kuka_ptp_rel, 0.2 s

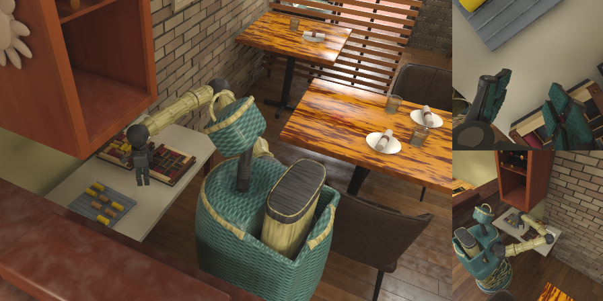R joints 103 37 88 125 -78 -89 44, 555 -30 77, 0 0 -100, 69 -72 0, 59. Torso joints 407. Base. Camera -338 755 1202, 40 -66 -64, -83 -55 5

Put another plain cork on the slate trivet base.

PTP_REL {A1 -1.10, A2 -4.40, A3 0.61, A4 -4.13, A5 -0.21, A6 -0.03, A7 -11.71}
GRIP(59.8)
